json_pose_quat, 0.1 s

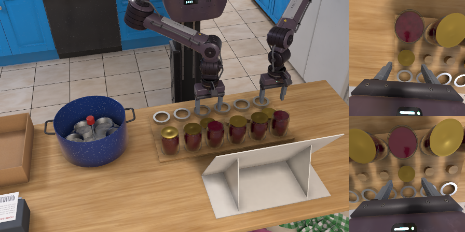R 503 -46 114, 0 0 -100, 0 -100 0, 79. L 503 226 114, 0 0 -100, 0 -100 0, 79. Base. Camera 1648 -399 1115, -74 14 -66, 20 98 -3
{"right": {"position": [0.503, -0.046, 0.114], "rotation": [0.001, 1.000, 0.001, 0.000], "gripper": 0.079}, "left": {"position": [0.503, 0.226, 0.114], "rotation": [0.002, -1.000, 0.001, -0.001], "gripper": 0.079}, "base": [0.000, 0.000, 0.000]}

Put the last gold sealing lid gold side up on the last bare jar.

{"right": {"position": [0.501, -0.044, 0.112], "rotation": [0.000, 1.000, 0.001, 0.000]}, "left": {"position": [0.501, 0.227, 0.112], "rotation": [0.003, -1.000, 0.001, 0.000]}}
